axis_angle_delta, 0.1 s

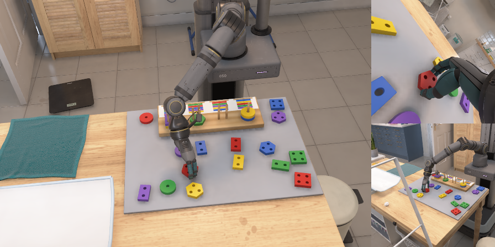R 593 -214 775, 0 0 -100, 98 18 0, 46, tips 13 9 105, 18 68 105, 3 68 105. Base. Camera 1427 -249 1813, -71 3 -70, 9 99 -5

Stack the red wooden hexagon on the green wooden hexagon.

position: -0.1 0.0 0.9; rotation: -0.01 0.01 1.00 0.8; gripper: 3.1; thumb: 0.1 1.3 -0.1; index: 0.0 -1.0 -0.1; middle: 0.0 -0.6 -0.1
base: 0.0 0.0 0.0
